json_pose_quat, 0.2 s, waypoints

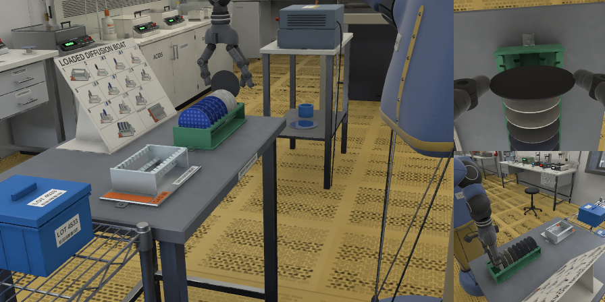R 632 -287 142, 0 1 -100, -88 47 0, 115, tips 0 -56 177, 15 60 179, -15 103 172. Base. Camera 629 1397 505, 0 -94 -34, -100 1 -4
{"arm": {"position": [0.632, -0.287, 0.142], "rotation": [0.001, -0.513, 0.858, 0.003], "gripper": 0.115, "thumb": [0.000, -0.056, 0.177], "index": [0.015, 0.060, 0.179], "middle": [-0.015, 0.103, 0.172]}, "base": [0.000, 0.000, 0.000]}

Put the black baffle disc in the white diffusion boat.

{"arm": {"position": [0.646, -0.251, 0.217], "rotation": [-0.001, -0.517, 0.856, 0.002], "gripper": 0.100, "thumb": [0.000, -0.052, 0.177], "index": [0.015, 0.054, 0.179]}, "base": [0.000, 0.000, 0.001]}
